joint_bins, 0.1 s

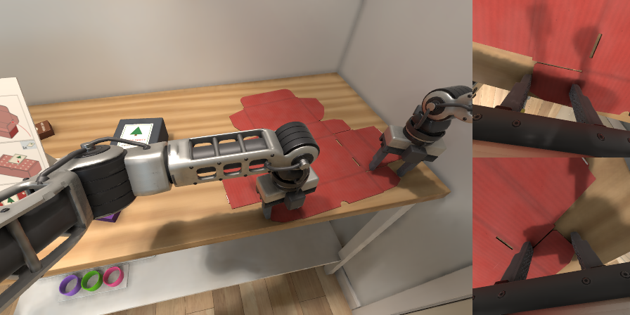R joints 94 62 -126 79 -79 57 -149, 458 -429 14, 3 4 -100, -32 -95 -5, 60. L joints 62 -7 -87 77 -119 87 -82, 364 -127 14, 1 -5 -100, 25 -97 5, 61. Torso joints 464. Base. Head -4 49. Camera 117 -7 484, 65 -5 -76, -7 -100 0

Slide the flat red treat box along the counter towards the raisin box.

123 132 136 140 117 129 135 137 128 137 127 139 128 130 128 141 129 128 128 128 128 128
